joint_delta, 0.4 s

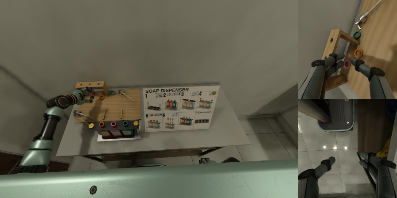R joints -58 31 134 17 -72 22, 129 -303 818, 0 0 -100, 100 0 0, 59, tips 0 -39 145, 12 38 146, -12 38 146. L joints 5 31 87 53 -47 0, 612 362 915, 72 -27 -64, -69 -28 -67, 14, tips 0 16 146, 12 -15 147, -12 -15 147. Torso joints 796. Base. Camera 122 -3 1545, 56 -3 -83, -5 -100 0

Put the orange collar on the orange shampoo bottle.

R500500500500501500501t500500500i500501500m500501500 L543433375504544395501t500500501i500500500m500500500 B500500500
